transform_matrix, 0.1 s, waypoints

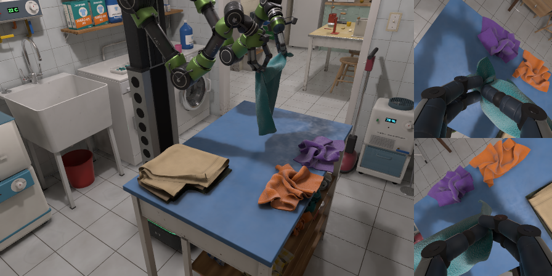R 613 -91 1264, 30 -1 -95, -45 -89 -13, 0, tips 0 -2 139, 12 2 141, -12 11 145. L 612 110 1282, 31 0 -95, 48 -86 15, 0, tips 0 6 141, 12 -9 144, -12 -9 144. Base. Camera 1110 -1167 1638, -51 70 -51, 82 57 -3
right matrix: 0.843 -0.445 0.302 0.613 -0.465 -0.885 -0.007 -0.091 0.271 -0.134 -0.953 1.264; gripper: 0.000; thumb: 0.000 -0.002 0.139; index: 0.012 0.002 0.141; middle: -0.012 0.011 0.145
left matrix: 0.822 0.480 0.306 0.612 0.503 -0.864 0.002 0.110 0.265 0.152 -0.952 1.282; gripper: 0.000; thumb: 0.000 0.006 0.141; index: 0.012 -0.009 0.144; middle: -0.012 -0.009 0.144
base: 0.000 0.000 0.000

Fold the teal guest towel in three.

right matrix: 0.846 -0.448 0.289 0.612 -0.466 -0.885 -0.007 -0.091 0.259 -0.129 -0.957 1.264; thumb: 0.000 0.015 0.128; index: 0.012 -0.008 0.135; middle: -0.012 -0.012 0.134
left matrix: 0.822 0.481 0.304 0.612 0.505 -0.863 0.001 0.110 0.263 0.153 -0.953 1.282; thumb: 0.000 -0.014 0.129; index: 0.012 0.008 0.135; middle: -0.012 0.010 0.135
